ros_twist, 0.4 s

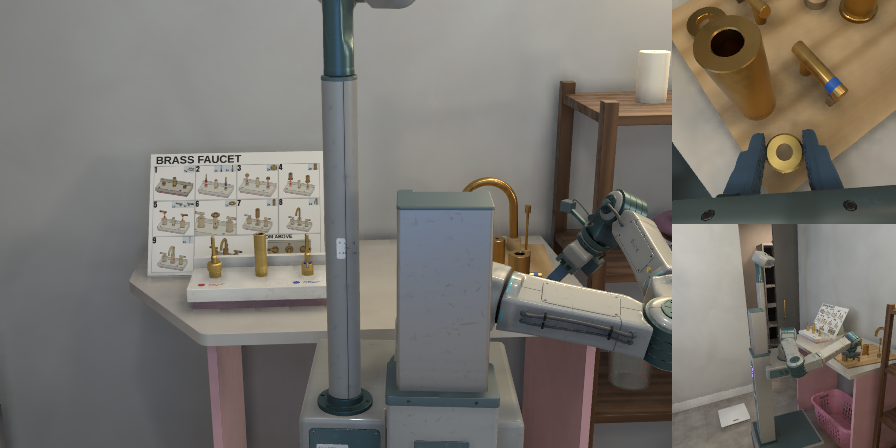R 397 -252 58, 34 52 -79, 84 -55 0, 31. Base. Camera -1300 52 706, 95 8 -29, 8 -100 -2

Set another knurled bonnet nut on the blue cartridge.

twist: {linear: {x: -0.032, y: 0.033, z: 0.209}, angular: {x: 0.01, y: 0.00, z: -0.14}}
gripper: {position: 0.001}
cmd_vel: {linear: {x: 0.000, y: 0.000}, angular: {z: 0.000}}
